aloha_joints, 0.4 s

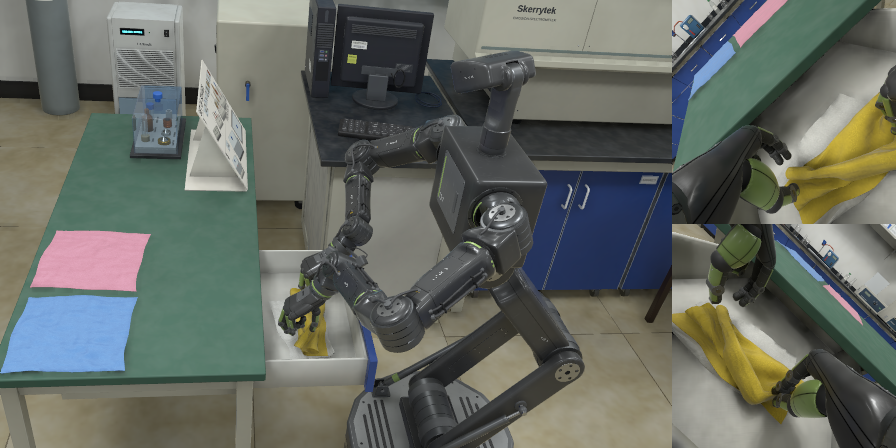R joints 48 41 -93 118 6 -70 83, 393 -96 712, 5 2 -100, 98 17 6, 0, tips 15 40 126, 24 50 125, 9 52 126, -10 43 56, -22 42 51. L joints 66 33 -97 107 35 -71 81, 438 73 745, -15 1 -99, -98 11 15, 34, tips 15 -22 125, 24 -71 125, 6 -71 126, -10 -40 66, -21 -39 60. Torso joints 383. Base. Camera 626 1368 1918, -16 -82 -55, -99 13 9
[1.147, 0.568, -1.688, 1.875, 0.616, -1.240, 1.409, 0.35, 0.015, -0.022, 0.125, 0.024, -0.071, 0.125, 0.006, -0.071, 0.126, -0.010, -0.040, 0.066, -0.021, -0.039, 0.060, 0.837, 0.715, -1.625, 2.055, 0.107, -1.220, 1.456, 0.00, 0.015, 0.040, 0.126, 0.024, 0.050, 0.125, 0.009, 0.052, 0.126, -0.010, 0.043, 0.056, -0.022, 0.042, 0.051, 0.383, 0.000, 0.000, 0.000]

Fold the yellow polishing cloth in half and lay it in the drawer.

[1.200, 0.627, -1.688, 1.977, 0.609, -1.270, 1.427, 0.41, 0.015, -0.020, 0.125, 0.024, -0.073, 0.125, 0.006, -0.074, 0.126, -0.010, -0.040, 0.066, -0.021, -0.039, 0.059, 0.858, 0.715, -1.610, 2.078, 0.139, -1.244, 1.440, 0.00, 0.018, 0.075, 0.110, 0.019, 0.035, 0.119, 0.005, 0.037, 0.118, -0.010, 0.043, 0.056, -0.021, 0.041, 0.052, 0.382, 0.000, 0.000, 0.000]
